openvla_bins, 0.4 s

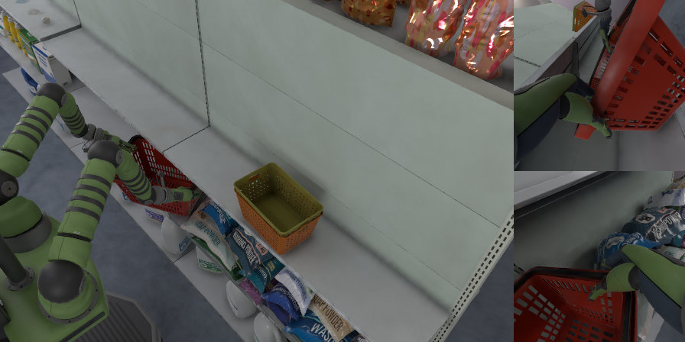R -285 86 1980, 18 -8 98, 96 23 -16, 4, tips 18 30 148, 22 51 142, 8 46 144. L -595 -104 2164, 59 26 76, -77 -12 63, 19, tips 16 -16 148, 23 -51 144, 7 -50 144. Camera 1658, -1 -70 -72

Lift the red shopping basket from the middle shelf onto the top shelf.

81 153 87 121 143 151 0 127 128 128 129 129 129 128 128 128 110 133 109 122 143 151 8 128 128 128 128 128 128 128 128 128
